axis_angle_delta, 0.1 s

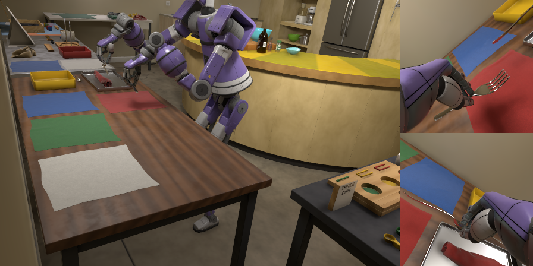R 528 -202 1030, 0 0 -100, 99 -10 0, 0, tips 15 40 124, 24 55 125, 6 54 124, -10 43 56. L 485 81 991, 1 0 -100, -99 12 -1, 3, tips 15 -37 125, 24 -55 125, 7 -56 126, -10 -41 60. Base. Camera 953 1445 1409, -48 -77 -41, -86 50 8

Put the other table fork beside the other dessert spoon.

right position: 0.0 0.0 0.0; rotation: 0.91 -0.40 0.06 0.1; thumb: 0.0 0.7 -0.2; index: -0.1 -0.4 -0.1; middle: 0.0 -0.3 -0.1; ring: 0.0 0.0 0.0
left position: -1.4 -2.5 -1.6; rotation: 0.01 0.24 0.97 2.1; gripper: 0.0; thumb: 0.0 -0.6 -0.2; index: -0.1 0.3 -0.1; middle: -0.1 0.3 -0.1; ring: 0.0 0.0 0.0
base: 0.0 0.0 0.0
